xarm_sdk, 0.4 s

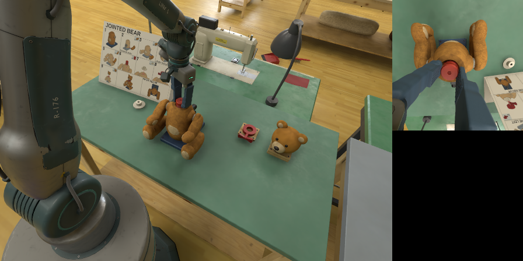R 473 -149 1059, 0 1 -100, 63 78 1, 34. Base. Camera -94 -281 1551, 65 6 -75, 17 -98 6
arm.set_servo_cartesian([473.5, -149.2, 1059.0, 179.5, -0.5, 141.2])
arm.set_gripper_position(323)
base.move(0.0, 0.0, 0.0)

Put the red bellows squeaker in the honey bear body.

arm.set_servo_cartesian([474.1, -148.7, 1058.6, 179.5, -0.6, 141.2])
arm.set_gripper_position(456)
base.move(0.0, -0.1, 0.0)
